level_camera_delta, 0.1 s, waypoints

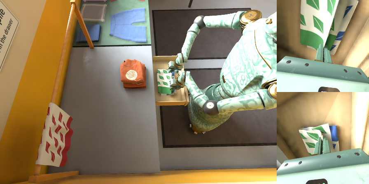R 261 1158 714, -28 96 3, 96 28 1, 4. L 259 1159 557, -29 96 3, 96 29 2, 3. Base. Camera 1896, -1 91 41, 100 1 0

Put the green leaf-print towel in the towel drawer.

R500501500500500500499 L501501500500500500497 B500500500
